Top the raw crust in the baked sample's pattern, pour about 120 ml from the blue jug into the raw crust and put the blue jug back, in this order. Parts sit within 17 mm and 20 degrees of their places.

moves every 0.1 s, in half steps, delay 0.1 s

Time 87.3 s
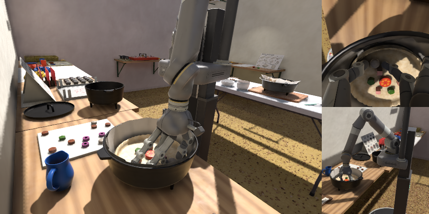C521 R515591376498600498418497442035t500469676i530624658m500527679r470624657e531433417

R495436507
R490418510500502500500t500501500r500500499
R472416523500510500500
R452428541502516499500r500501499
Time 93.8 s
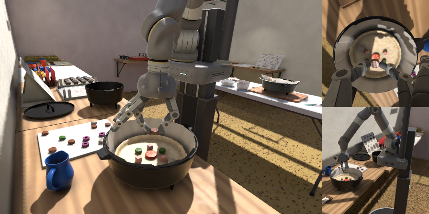C521 R502567375497600501401497489022t500475676i530620661m500521678r470620661e535422430

R540528461
R527524474499498498500
R513516486
R504510495
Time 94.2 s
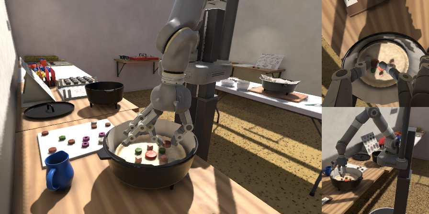C521 R509572368497600500401497488022t500475676i530620661m500521678r470620661e538426425

R502504499
R500500500498500501500
hold
hold
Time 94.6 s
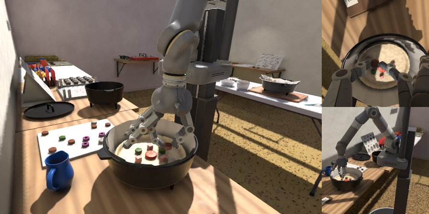C521 R509573368497600500401497488022t500475676i530620661m500521678r470620661e538426424

R500530500
R500562500
R497578499
R497576499
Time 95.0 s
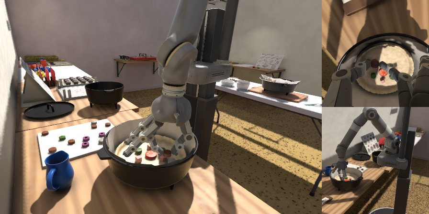C521 R509584368497600500401497488022t500475676i530620661m500521678r470620661e536433418

R501558502
R501536502
R501516502
hold
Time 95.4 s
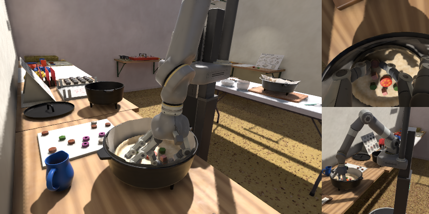C521 R509593368497600500401497488022t500475676i530620661m500521678r470620661e535438412

hold
hold
Rm500499500
hold
Rt500499500m500501500
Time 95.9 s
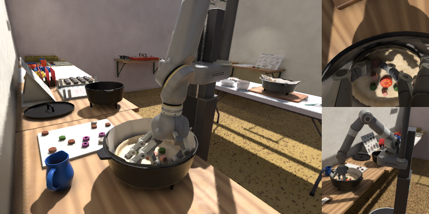C521 R509593368497600500401497488022t500475676i530620661m500521678r470620661e534438413

Rt500497500m500502500
Rm500503500
hold
Ri500502498m500503500r500502498
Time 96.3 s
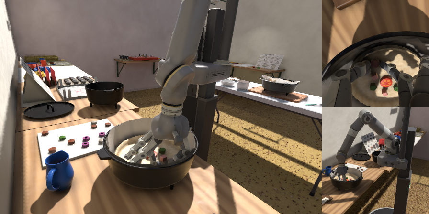C521 R509593368497600500401497488026t500473676i530620661m500522678r470620661e534438413

Ri500503497r500503497
R500496500i500504497r500504496
R498482501i500503497
R497462504i500502498
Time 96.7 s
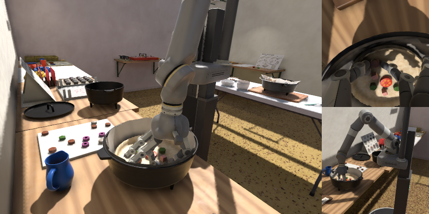C521 R509592368497600500401497488030t500472676i530623658m500525678r470623658e535438413

R498438508r500502499
R494420510
R474418519500504500500
R450426530502508499500
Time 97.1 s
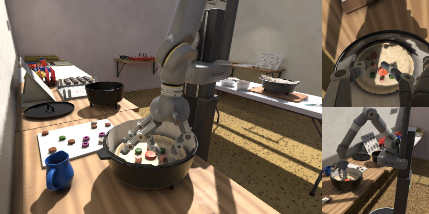C521 R508577370497600499401497488030t500472676i530624657m500525678r470625656e536430421

R427450538502510499500
R412474543502510499500
R405492544502510499500
R404498545502510499500
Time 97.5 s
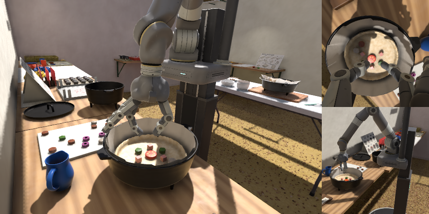C521 R488568380497600500400497496030t500472676i530624657m500525678r470625657e527422430

R404500545500510500500
R405500544500508500500
R405502544500508500500
R404502542501510502500
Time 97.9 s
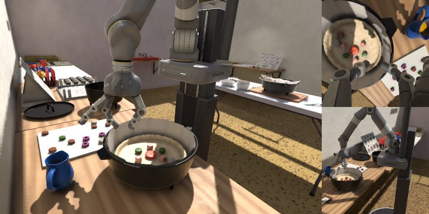C521 R467568389498600500400498503030t500472676i530624657m500525678r470625657e515422431

R403504543501510502500
R405508544500510500500
R408516545500510500500
R408520545500510500500e446526494
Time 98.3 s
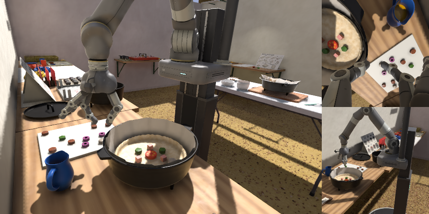C521 R449570398498600500400498510030t500472676i530624657m500525678r470625657e506425431

R407526543501508502500
R409532542499508503500
R412536543498510501500
R414540543500510500500
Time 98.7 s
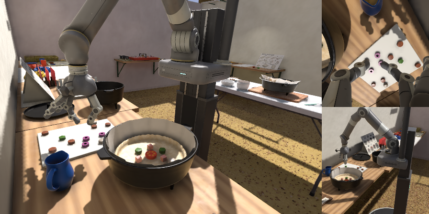C521 R426577408499600500402498518030t500472676i530624657m500525678r470625657e489434430

R417546540500510500500
R420550538499510503500
R426548537499508503500
R436542533498506501500
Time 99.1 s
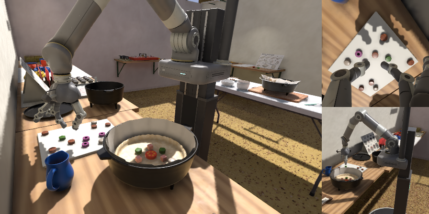C521 R408588417499600501403499524030t500472676i530624657m500525678r470625657e474445431

R449532524498506501500
R464524518499506503500
R480514509
R490506506
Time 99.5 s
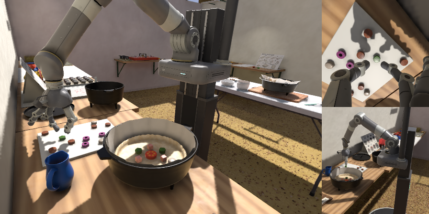C521 R400593421499600501404499528030t500472676i530624657m500525678r470625657e468451432

R497500502500500500500
hold
R500500500
hold
R500504500
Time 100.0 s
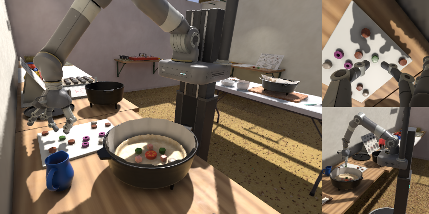C521 R399594422499600500404498528030t500472676i530624657m500525678r470625657e467452433

R500524500
R499544498
R499540498
R500522500
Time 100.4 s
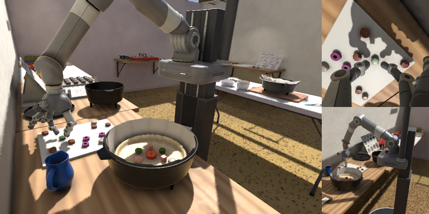C521 R399599421499600501404499528030t500472676i530624657m500525678r470625657e465456432

hold
R502502499
hold
hold
Rt500504501m500494500
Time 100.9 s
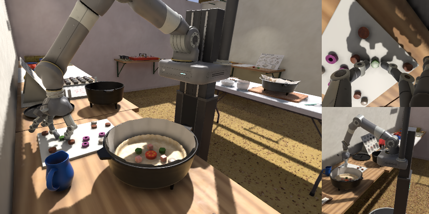C521 R399601421499600500404499528029t500473675i530624657m500525678r470625657e464458432

hold
Rt500504500
Rt500505500m500494500
Rt500506500m500494500
Rt500502499i500499501m500497498r500499501
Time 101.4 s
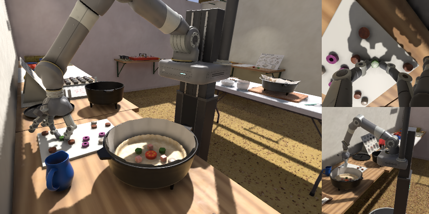C521 R399601421499600500404499528020t500476676i530624657m500520679r470625657e464458432

Ri500497503r500498502
R498502501i500496504r500497503
R498494501i500495504m500498499r500497503
R501482502
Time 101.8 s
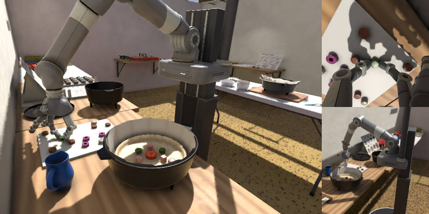C521 R399601421499600500404499528020t500476676i530622660m500519678r470623659e464458432

R508464498
R517446490500502500500i500499501
R537438479500506500500
R562442468500508500500
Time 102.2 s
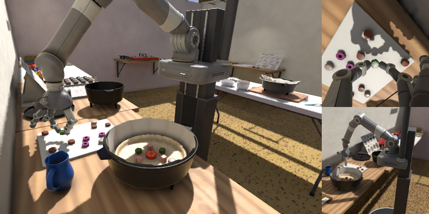C521 R403591419498600500405498530020t500476676i530618662m500519678r470620661e470449432

R582448459502510499500
R589454455502510499500
R590458456502510499500
R590460456502510499500
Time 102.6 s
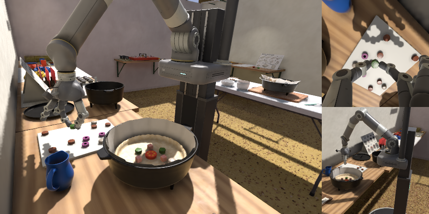C521 R422580410498600500407498537020t500476676i530618663m500519678r470620661e487437428

R591462454500510500500
R593466453500510500500
R593470453502510499500
R593474453502510499500
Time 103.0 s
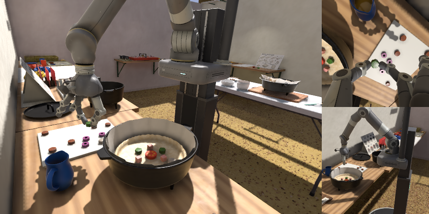C521 R443572400497600501411497545020t500476676i530618663m500519678r470620661e504429427

R593480453502510499500
R594484452502508499500
R596488451500508500500
R596494451499510498500
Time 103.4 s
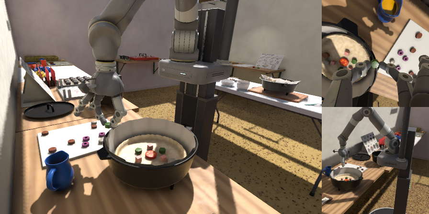C521 R461569390497600502414497550020t500476676i530618663m500519678r470620661e516426426

R594498452499510498500
R596502451502510499500e568506490
R594506454502510499500e566510486
R585512459500508500500
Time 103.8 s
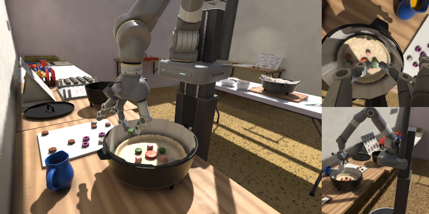C521 R485569378498600502419497558020t500476676i530618663m500519678r470620661e534427424

R566516466500506500500
R548518475499506498500
R532514484
R517508493
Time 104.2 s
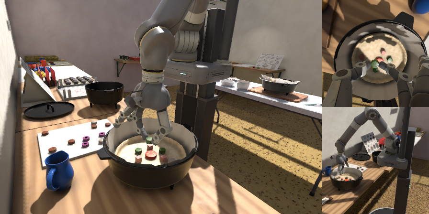C521 R496572373498600502421497561020t500476676i530618663m500519678r470620661e540429422

R505502497500500500500
hold
R500500500
hold
hold
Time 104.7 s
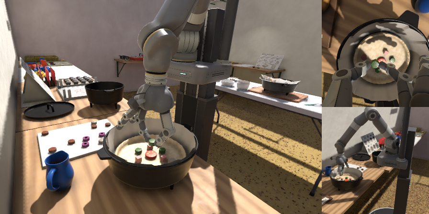C521 R497572372498600502421497561020t500476676i530618663m500519678r470620661e541430421

R498530501
R498562501
R497578499
R499576498
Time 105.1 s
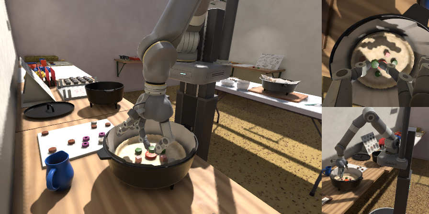C521 R497581372498600502421497561020t500476676i530618663m500519678r470620661e540433417

R501558502
R501536502
R500516500
hold
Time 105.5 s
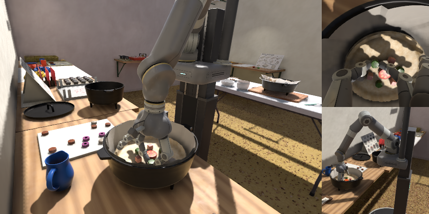C521 R497593372498600502421497561020t500476676i530618663m500519678r470620661e537441410

hold
Rm500498500r500500499
Rt500501500m500499500
Rt500499500m500501500r500501500
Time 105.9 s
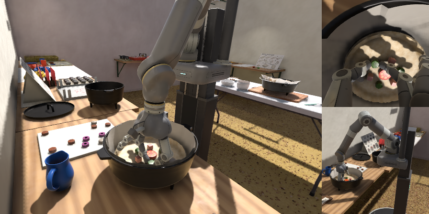C521 R497593372498600502421497561020t500476676i530618663m500520678r470618663e537441410

Rt500497500m500502500
Rm500503500
hold
Ri500503498m500503500r500503498
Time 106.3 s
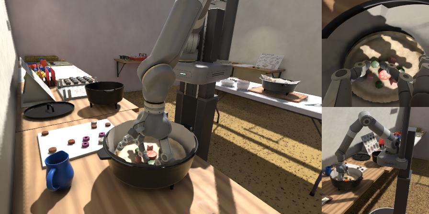C521 R497593372498600502421497561025t500474676i530618663m500522678r470619662e537441410

Ri500505496r500504497
R501496502i500505496r500504497
R501482502i500503497
R502462503r500501499
R501438506i500502498r500501499
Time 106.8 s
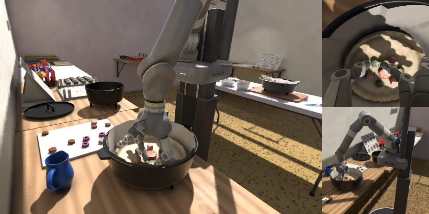C521 R497590372498600502421497561028t500473676i530622659m500524678r470624658e538438413

R498418508i500504496r500501499
R476414514
R447426520
R420452524
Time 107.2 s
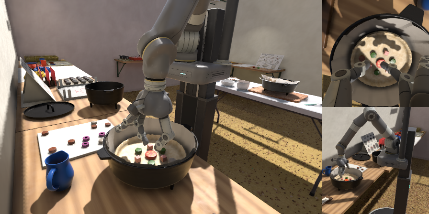C521 R496575374498600501421497561028t500473676i530621660m500524678r470624657e539430420

R404478524
R396494524
R395500525500502500500
R396506526
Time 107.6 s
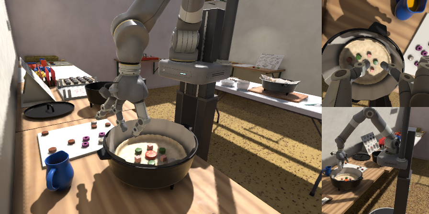C521 R476568379498600502421497561028t500473676i530621660m500524678r470625657e529427423

R396512526
R397518525
R399524524
R402530525
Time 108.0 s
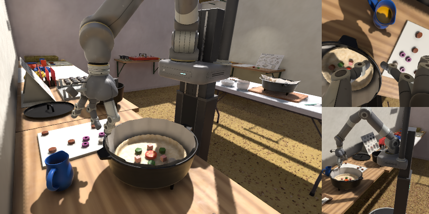C521 R453571385498600502422497562028t500473676i530621660m500524678r470625657e514432420

R403534527
R403538527
R406542525497500499500
R409544526
